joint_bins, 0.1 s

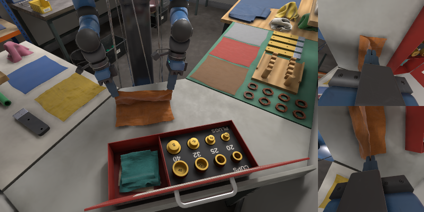R joints -13 -5 109 9 -90 -82, 440 -96 116, 20 21 -96, 97 8 23, 2. L joints -7 -10 115 8 -89 102, 422 141 117, 25 -17 -95, 97 8 24, 2. Torso joints 767. Base. Camera 947 58 625, -64 4 -77, 8 100 -2

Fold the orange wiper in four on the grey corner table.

130 135 119 129 124 128 0 129 136 119 129 122 127 0 128 128 128 128
